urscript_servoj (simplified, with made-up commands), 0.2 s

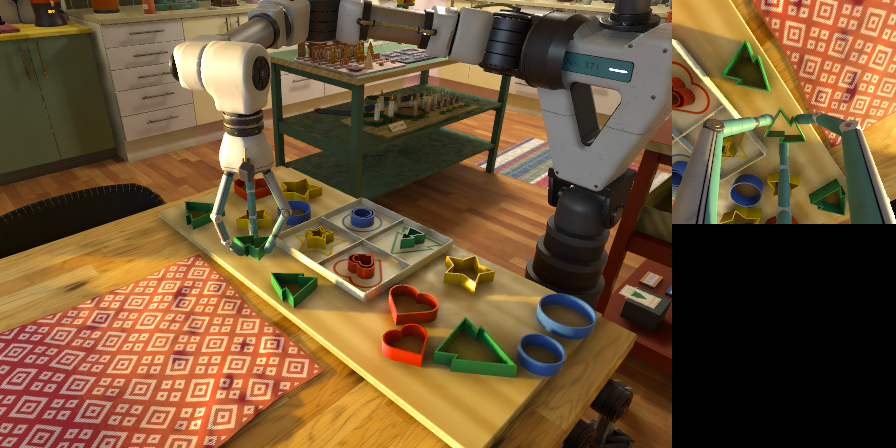R joints 112 46 -107 80 -81 83 -91, 643 -244 60, 0 0 -100, 55 -84 0, 38, tips 0 -25 199, 21 13 199, -23 13 199. Torso joints 216. Base. Camera 946 400 503, -52 -70 -50, -80 59 1
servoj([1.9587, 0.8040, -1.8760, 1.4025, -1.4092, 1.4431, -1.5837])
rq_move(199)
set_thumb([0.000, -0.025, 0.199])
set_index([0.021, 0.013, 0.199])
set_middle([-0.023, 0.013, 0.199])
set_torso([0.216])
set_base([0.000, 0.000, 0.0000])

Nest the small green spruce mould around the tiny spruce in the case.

servoj([1.9951, 0.8592, -1.8579, 1.5845, -1.4180, 1.4695, -1.6456])
rq_move(222)
set_thumb([0.000, -0.020, 0.198])
set_index([0.016, 0.009, 0.197])
set_middle([-0.018, 0.010, 0.198])
